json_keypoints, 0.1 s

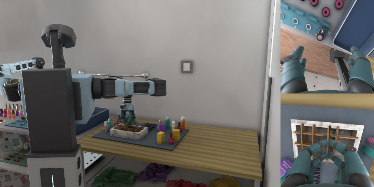R 380 -307 82, -16 -1 -99, 34 94 -6, 0, tips 19 -5 131, 19 9 131, -19 7 131, -19 -7 131. L 508 285 254, 0 0 -100, 0 -100 0, 112, tips 19 66 131, 19 -66 131, -19 -66 131, -19 66 131. Base. Camera -1180 -402 599, 98 1 -20, 0 -100 -2
{"right": {"points": [398.8, -305.9, 200.0, 376.2, -316.2, 82.2, 383.0, -297.5, 81.0], "thumb": [18.9, -5.5, 130.9], "index": [18.6, 9.0, 130.9], "middle": [-18.6, 7.3, 131.0], "ring": [-18.6, -7.3, 130.9]}, "left": {"points": [508.8, 285.5, 373.8, 508.5, 219.6, 253.8, 508.5, 351.3, 253.8], "thumb": [18.6, 66.1, 131.0], "index": [18.6, -66.1, 131.0], "middle": [-18.6, -66.1, 131.0], "ring": [-18.6, 66.1, 131.0]}, "base": [0.0, 0.0, 0.000]}

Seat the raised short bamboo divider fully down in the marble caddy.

{"right": {"points": [394.7, -306.0, 202.9, 375.3, -316.1, 84.5, 382.1, -297.3, 83.5], "thumb": [18.9, 6.5, 125.2], "index": [18.6, -9.3, 122.2], "middle": [-18.6, -10.9, 121.7], "ring": [-18.6, 9.6, 122.6]}, "left": {"points": [508.7, 285.7, 373.8, 508.5, 219.9, 253.8, 508.5, 351.6, 253.8]}, "base": [0.0, -0.1, 0.000]}
